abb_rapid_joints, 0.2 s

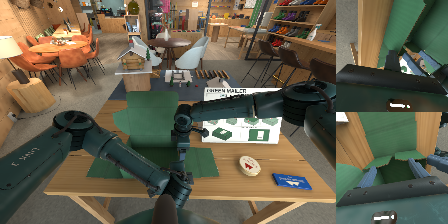R joints 91 20 -114 91 88 -66 -17, 461 -66 94, 4 -1 -100, -100 1 -4, 89. L joints 76 5 -116 114 28 -82 38, 358 -57 80, 59 -17 -79, 81 11 58, 0. Torso joints 452. Base. Head -1 39. Camera 110 -1 591, 78 -1 -63, -2 -100 0
T_ROB_R: MoveAbsJ [90.6,19.7,-114.2,91.0,87.7,-65.9,-17.3], vmax, fine, tool0;
T_ROB_R: g_MoveTo 88.7;
T_ROB_L: MoveAbsJ [76.0,5.0,-116.1,114.4,27.7,-82.4,38.4], vmax, fine, tool0;
T_ROB_L: g_MoveTo 0.0;
Set_torso [451.7];
Set_base [0.0,0.0,0.0];
Set_head [-0.9,39.0];

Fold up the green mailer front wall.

T_ROB_R: MoveAbsJ [89.0,19.1,-115.1,88.2,89.7,-65.5,-20.0], vmax, fine, tool0;
T_ROB_R: g_MoveTo 90.0;
T_ROB_L: MoveAbsJ [76.4,5.1,-115.7,114.2,28.3,-82.1,37.9], vmax, fine, tool0;
T_ROB_L: g_MoveTo 0.3;
Set_torso [448.3];
Set_base [0.2,0.1,0.0];
